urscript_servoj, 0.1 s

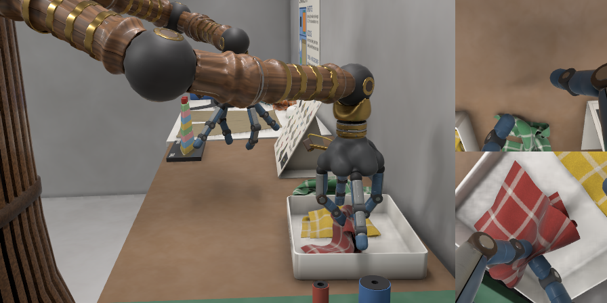R joints 34 66 -91 73 67 -82 41, 778 -196 97, -1 0 -100, 100 1 -1, 1, tips 0 -12 175, 116 0 177, 0 8 172, -129 0 171. L joints 61 76 -108 122 68 -82 15, 540 247 164, 1 0 -100, -65 76 -1, 70, tips 0 45 179, 146 0 158, 0 -45 179, -146 0 157. Torso joints 458. Base. Camera 589 -1220 522, -6 97 -26, 100 5 -4
servoj([0.5907, 1.1534, -1.5889, 1.2745, 1.1765, -1.4396, 0.7072]) # right
rq_move(254) # right
set_thumb([0.000, -0.012, 0.175]) # right
set_index([0.116, 0.000, 0.177]) # right
set_middle([0.000, 0.008, 0.172]) # right
set_ring([-0.129, 0.000, 0.171]) # right
servoj([1.0655, 1.3328, -1.8882, 2.1329, 1.1896, -1.4309, 0.2659]) # left
rq_move(163) # left
set_thumb([0.000, 0.045, 0.179]) # left
set_index([0.146, 0.000, 0.158]) # left
set_middle([0.000, -0.045, 0.179]) # left
set_ring([-0.146, 0.000, 0.157]) # left
set_torso([0.458])
set_base([0.000, 0.000, 0.0000])

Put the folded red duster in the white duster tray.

servoj([0.5650, 1.1466, -1.5815, 1.2203, 1.1715, -1.4201, 0.6816]) # right
rq_move(255) # right
set_thumb([0.000, 0.004, 0.165]) # right
set_middle([0.000, -0.011, 0.158]) # right
set_ring([-0.130, 0.000, 0.170]) # right
servoj([1.0658, 1.3333, -1.8873, 2.1335, 1.1905, -1.4313, 0.2659]) # left
set_base([0.000, 0.000, -0.0004])
